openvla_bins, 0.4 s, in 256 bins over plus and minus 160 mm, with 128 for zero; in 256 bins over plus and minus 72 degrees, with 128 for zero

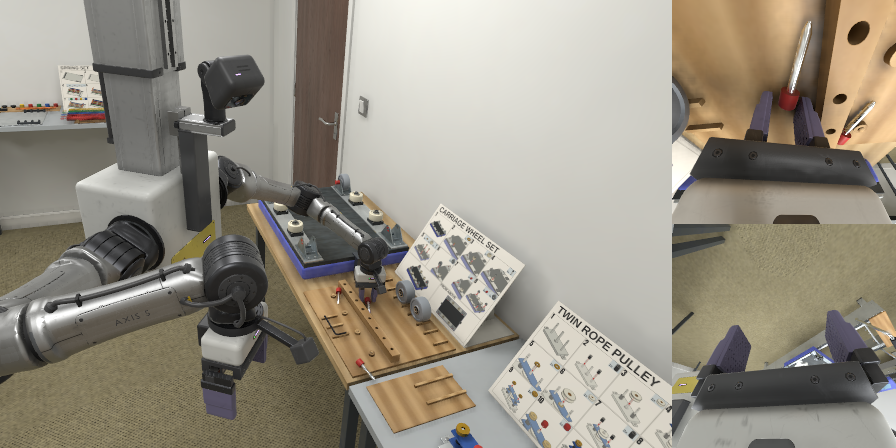R -134 212 643, -7 88 46, -24 43 -87, 94. L 104 238 1544, -7 89 45, -99 -2 -11, 30. Base. Camera 932, 7 -88 -46

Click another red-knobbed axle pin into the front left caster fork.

128 128 128 128 128 128 255 128 128 128 128 128 128 0 128 128 128
